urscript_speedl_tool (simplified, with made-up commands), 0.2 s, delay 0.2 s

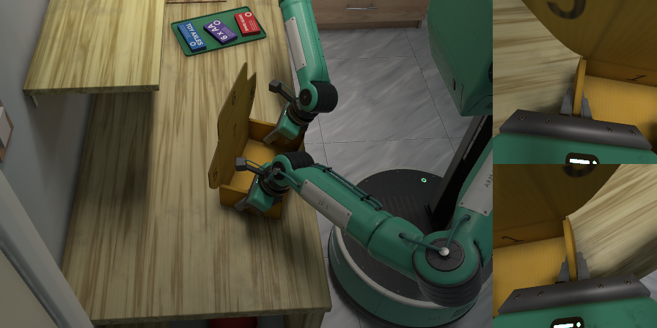R 66 1022 917, -51 84 16, 30 0 95, 9. L -8 1022 704, -52 84 16, 30 1 95, 9. Base. Camera 1048, 0 78 63, 100 0 0

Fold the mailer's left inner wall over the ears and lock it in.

right: speedl(in_tool([-0.002, 0.003, -0.005, 0.00, 0.00, 0.00]), a=5)
right: rq_move(239)
left: speedl(in_tool([0.000, 0.001, -0.006, 0.00, 0.00, 0.00]), a=5)
left: rq_move(245)
set_base([0.000, 0.000, 0.00])
